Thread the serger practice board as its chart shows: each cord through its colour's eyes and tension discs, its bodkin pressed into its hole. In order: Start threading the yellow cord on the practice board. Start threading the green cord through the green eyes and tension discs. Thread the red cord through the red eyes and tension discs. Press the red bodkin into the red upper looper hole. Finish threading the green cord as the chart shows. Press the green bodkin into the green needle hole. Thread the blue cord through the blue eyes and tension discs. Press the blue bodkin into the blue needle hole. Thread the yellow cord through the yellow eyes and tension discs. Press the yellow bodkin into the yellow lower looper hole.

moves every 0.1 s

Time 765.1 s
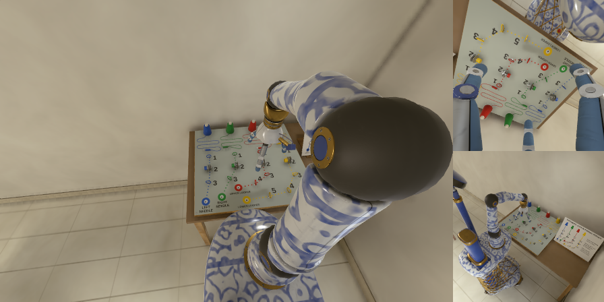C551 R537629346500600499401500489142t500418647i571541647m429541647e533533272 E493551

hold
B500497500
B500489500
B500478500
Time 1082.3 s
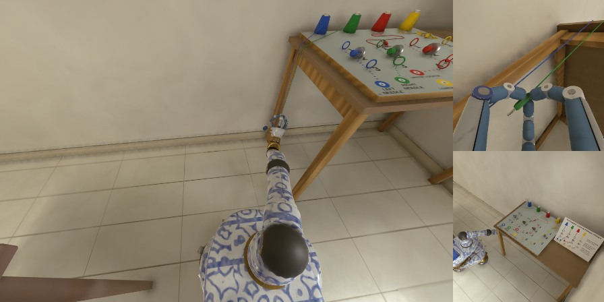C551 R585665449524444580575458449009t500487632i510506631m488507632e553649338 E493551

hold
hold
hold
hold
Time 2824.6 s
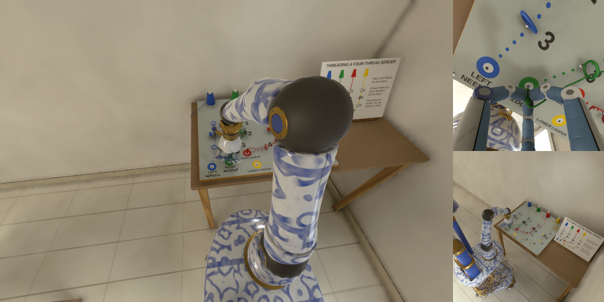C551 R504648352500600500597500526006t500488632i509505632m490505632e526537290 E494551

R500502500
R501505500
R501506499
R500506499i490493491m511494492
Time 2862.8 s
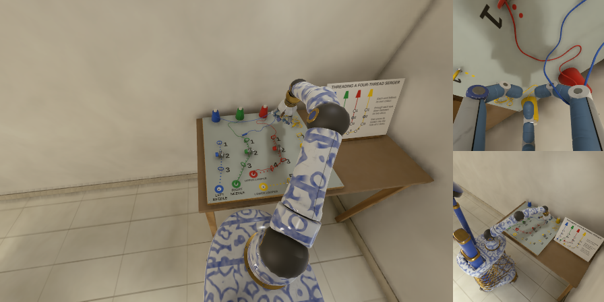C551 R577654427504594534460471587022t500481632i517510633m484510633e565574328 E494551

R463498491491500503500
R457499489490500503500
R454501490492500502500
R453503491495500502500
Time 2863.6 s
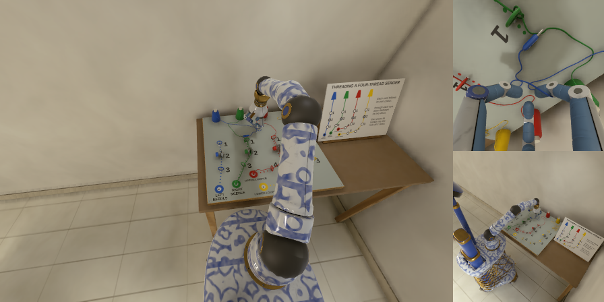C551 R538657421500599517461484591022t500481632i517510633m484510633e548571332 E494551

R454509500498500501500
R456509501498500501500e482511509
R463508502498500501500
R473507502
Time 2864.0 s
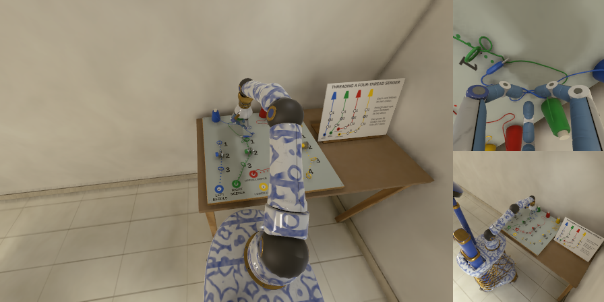C551 R520661421499599514461487591022t500481632i517510633m484510633e540575336 E494551

R485504500
hold
R500499500
hold
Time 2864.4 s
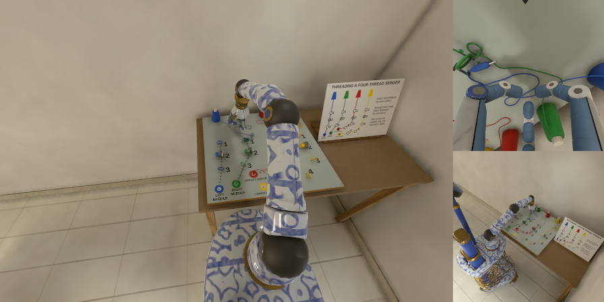C551 R518661421499599514461486591022t500481632i517510633m484510633e538576337 E494551

hold
hold
hold
hold
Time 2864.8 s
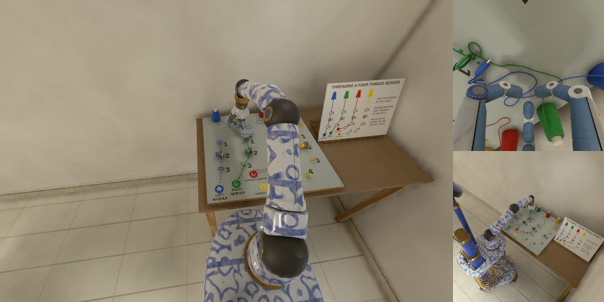C551 R518661421499599514461486591022t500481632i517510633m484510633e538576337 E494551

hold
R504502495498493499500t500502500i498499500m502499500
R507503489497485498500t500503499i497498498m503498498
R508504487497483498500t500502500i498499500m502499500
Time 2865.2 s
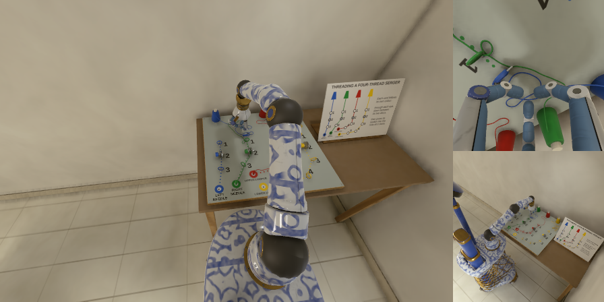C551 R520662418499599511449489585018t500483632i515509632m485509632e539576336 E494551

R508504487497483498500
R507505487497483498500
R508505487497483498500
R507504487497483498500
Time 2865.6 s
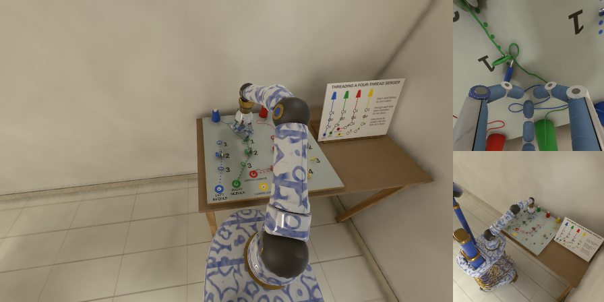C551 R523665412499600507428495569018t500483632i515509633m486509633e543574335 E494551

R508504488497483499500
R508504488497483499500
R508504487497483499500
R507504487497483499500
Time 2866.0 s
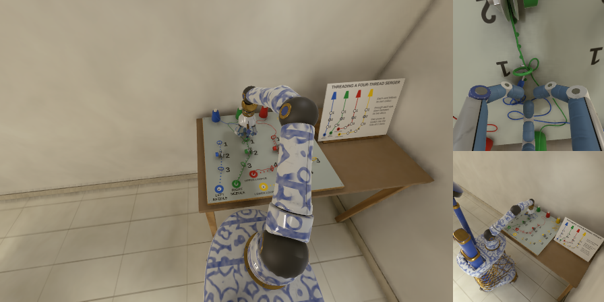C551 R527666407499600502412498548018t500483632i515509633m486509633e547572333 E494551

R507504488497485499500
R505503493498491499500
R502501497499497500500
hold
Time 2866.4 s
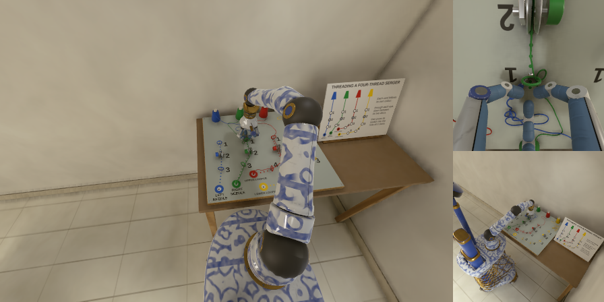C551 R528667404500600500407500538018t500483632i515509633m486509633e549572333 E494551

hold
hold
hold
hold
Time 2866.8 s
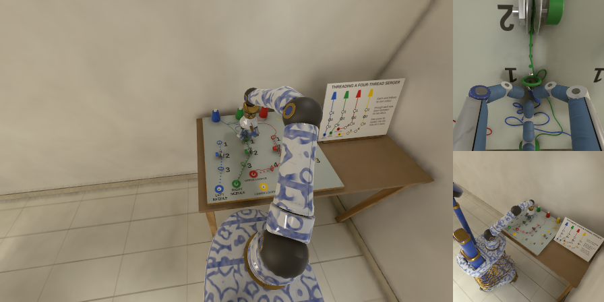C551 R528667404500600500407500538018t500483632i515509633m486509633e549572333 E494551

R506500515
R510501528
R507506522
R502510507
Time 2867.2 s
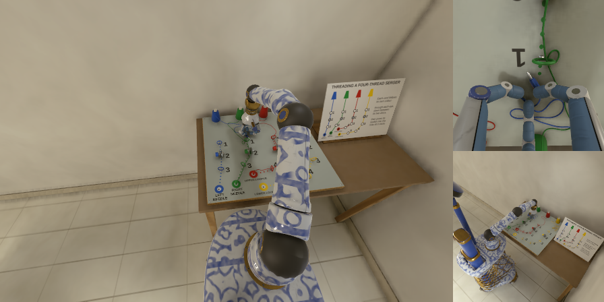C551 R531669412500600499407500538018t500483632i514508632m486509633e548579337 E494551

R501507500
hold
Ri504501503
hold
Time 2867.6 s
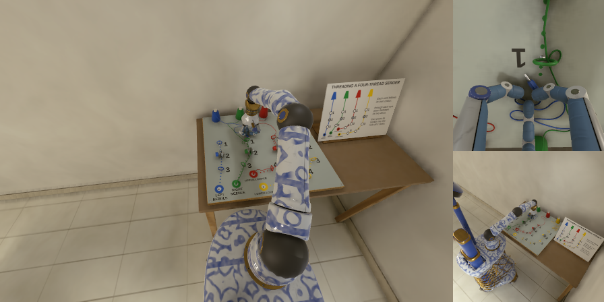C551 R531669412499600500407500538016t500483632i512508630m486509633e548580338 E494551

Ri505501504
Ri506501505
hold
Ri506502506
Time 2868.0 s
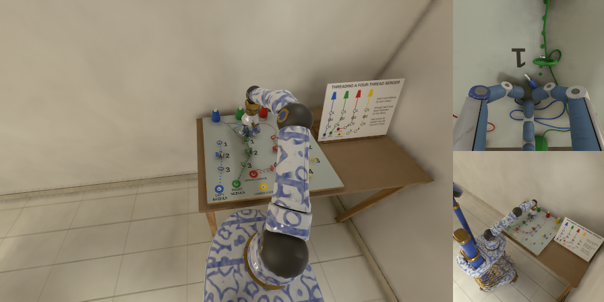C551 R531669412499600500408500538016t500483632i513508630m486509633e548580338 E494551

Ri507502506
hold
Ri507502506
Ri508502506
hold
Ri508502506
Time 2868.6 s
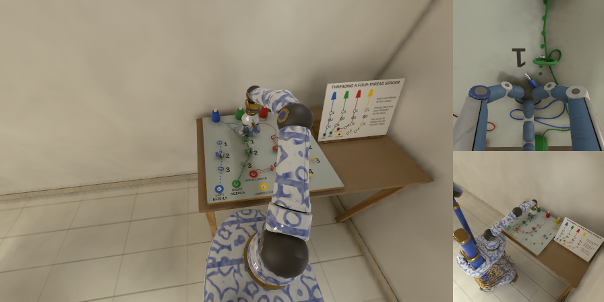C551 R531669412499600500408500538017t500483632i513508631m486509633e548580338 E494551

R500503499
Ri509502507
R500503499
hold
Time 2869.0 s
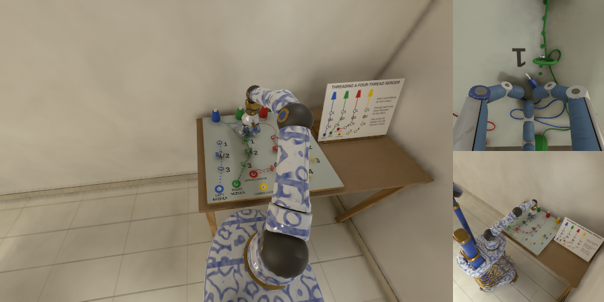C551 R531669412499600500408500538017t500483632i514509633m486509633e548580338 E494551

R500503499
Ri508502505
R500503500
hold
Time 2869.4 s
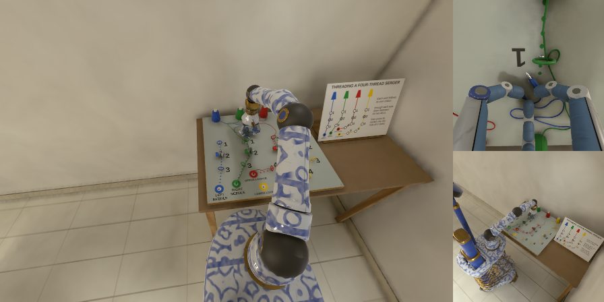C551 R531669412499600500408500538019t500483632i516509634m486509633e548580338 E494551

Ri506501504
R501502499i505501504
hold
Ri504501503
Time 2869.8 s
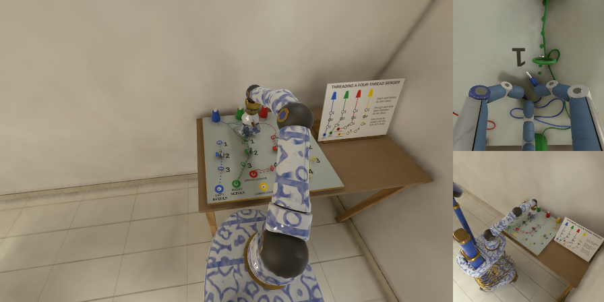C551 R531668412499600500408500538020t500483632i518509634m486509633e548580337 E494551

R500502499i503500502
Ri502500502
R500501500
Ri501500501
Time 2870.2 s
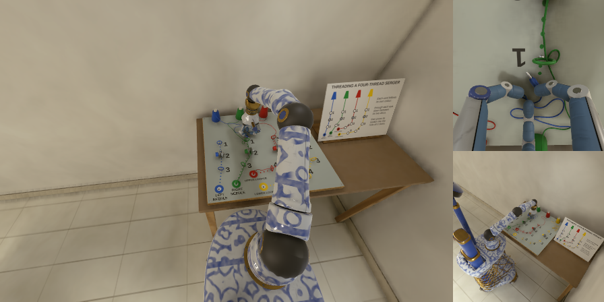C551 R531668412500600500408500538020t500483632i518509635m486509633e548580337 E494551

Ri500501501
hold
R500500499i499501500
hold
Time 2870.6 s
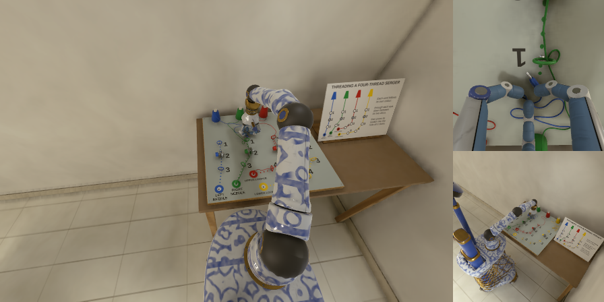C551 R531668412500600500407500538019t500483632i517509635m486509633e548579337 E494551

R500499500i499500499
Ri499500499
Ri498499499
R500499500i499499499
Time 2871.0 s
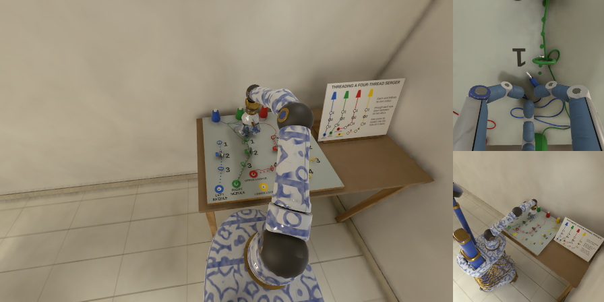C551 R531668412500600500407500538019t500483632i516509634m486509633e548579337 E494551

hold
R500499500
hold
hold
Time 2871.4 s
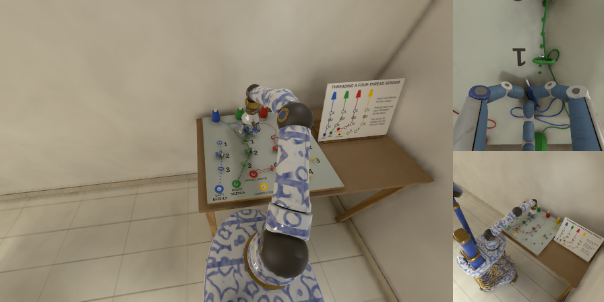C551 R531668412500600500407500538018t500483632i515508633m486509633e548579337 E494551

R500499500t500498500i501501500m498501500
R500496500
R500493500
R500492499
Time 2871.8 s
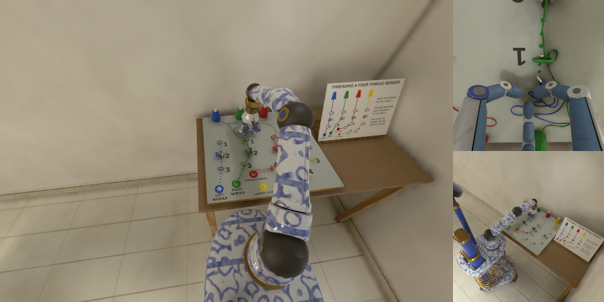C551 R531666412500600500407500538021t500481632i516509633m484509633e548579337 E494551

R500492499
R500492500
R500493501
R500496500
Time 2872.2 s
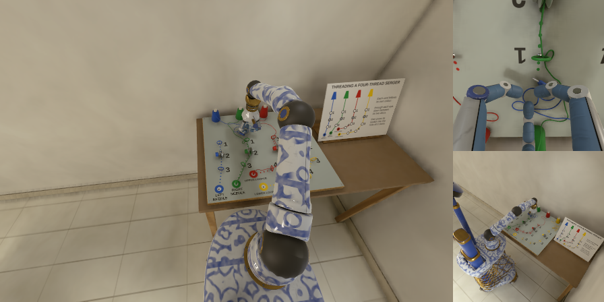C551 R531663412500600500408500538022t500481632i516509633m484510633e548577336 E494551

hold
hold
hold
hold
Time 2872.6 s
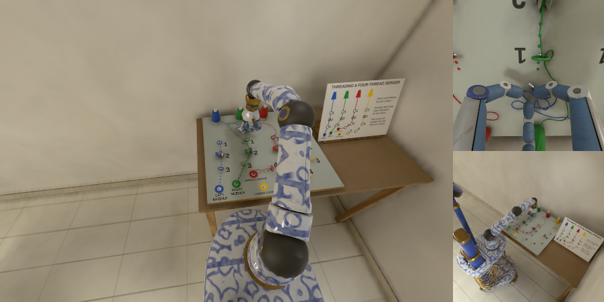C551 R531663412500600500408500538022t500481632i516509633m484510633e548577336 E494551

hold
hold
hold
hold
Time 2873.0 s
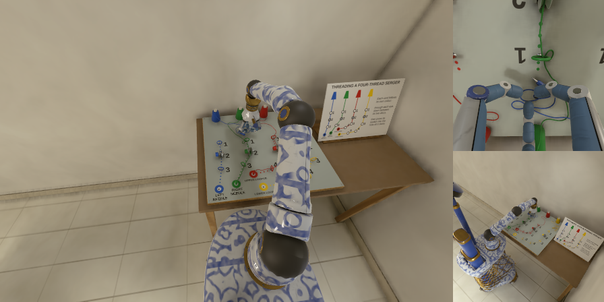C551 R531663412500600500408500538022t500481632i516509633m484510633e548577336 E494551

hold
hold
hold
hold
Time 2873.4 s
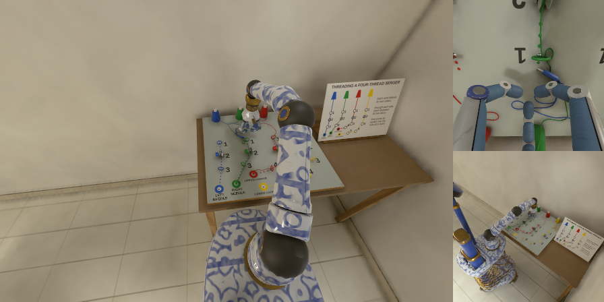C551 R531663412500600500408500538022t500481632i516509633m484510633e548577336 E494551

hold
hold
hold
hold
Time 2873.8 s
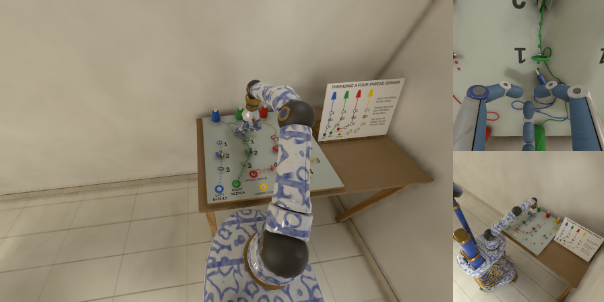C551 R531663412500600500408500538022t500481632i516509633m484510633e548577336 E494551

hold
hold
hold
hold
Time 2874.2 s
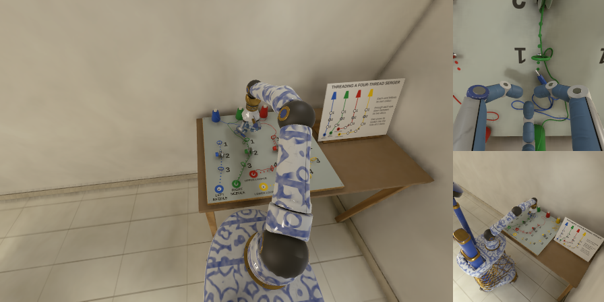C551 R531663412500600500408500538022t500481632i516509633m484510633e548577336 E494551

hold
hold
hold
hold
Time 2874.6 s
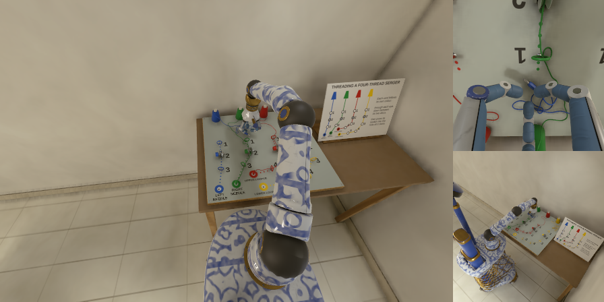C551 R531663412500600500408500538022t500481632i516509633m484510633e548577336 E494551

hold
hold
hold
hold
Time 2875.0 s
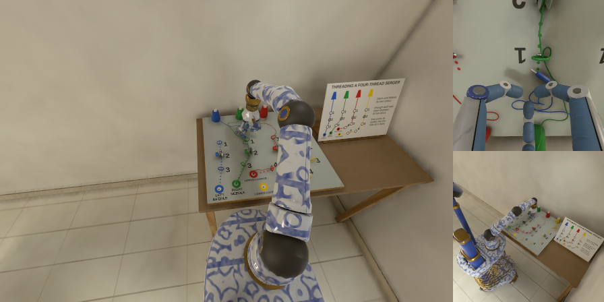C551 R531663412500600500408500538022t500481632i516509633m484510633e548577336 E494551

R500508508t500501500i499500499
R500517514t500503499i496498498m503498498
R499519511t500502500i499499500m502499500
R499513504t500502499i497498498m503498498
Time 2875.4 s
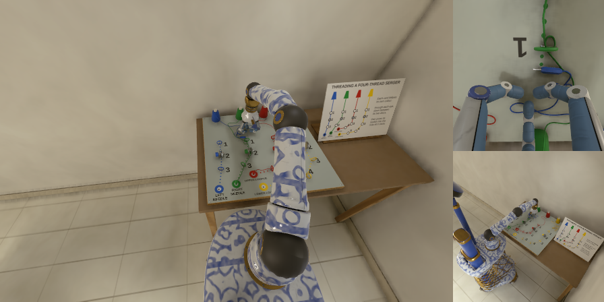C551 R531668416500600499408500538017t500483632i514508632m485509632e546584339 E494551

R500507500t500500501i501500501m500500501
hold
Ri501501501
R500499500
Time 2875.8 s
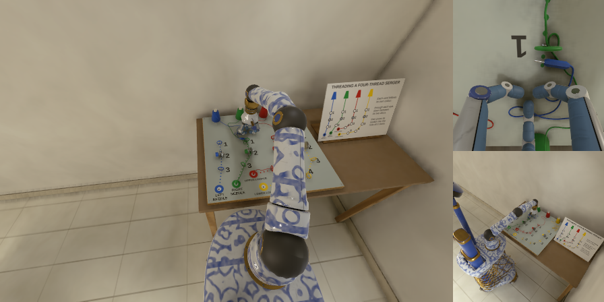C551 R531670416500600500407500538017t500483633i514508633m486509633e546584340 E494551

hold
hold
hold
hold
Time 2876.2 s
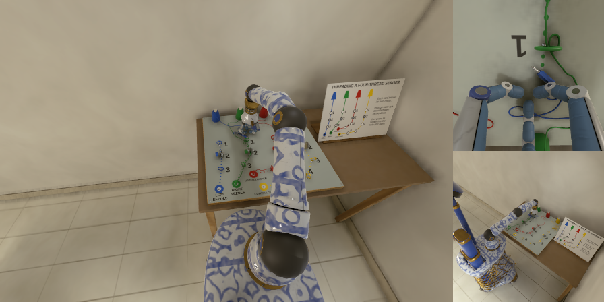C551 R531670416500600500407500538018t500483633i514508633m485509633e546584340 E494551

hold
R500494500
R498489498
R491491485
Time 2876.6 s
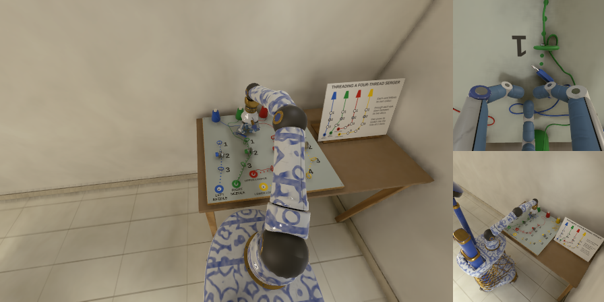C551 R531668416500600500407500538018t500483633i514508633m485509633e546583339 E494551

R485497474e506475487
R489505480
R497510493
R500508499
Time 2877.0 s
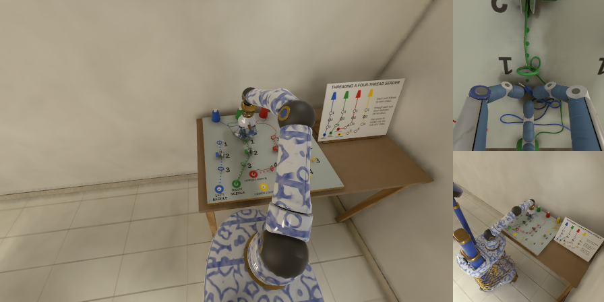C551 R527670408500600500408500538018t500483633i514508633m485509633e548577336 E494551

hold
R500500500
hold
hold
